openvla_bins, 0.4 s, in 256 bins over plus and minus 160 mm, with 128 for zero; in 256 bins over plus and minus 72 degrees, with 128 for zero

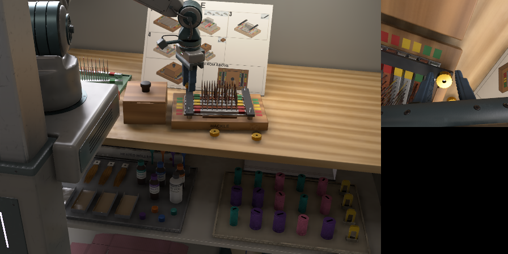R -5 -132 1547, -2 87 49, -40 -46 80, 36. Base. Camera 716, 2 -87 -49

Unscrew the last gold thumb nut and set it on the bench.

128 128 128 126 207 173 84 128 128 128
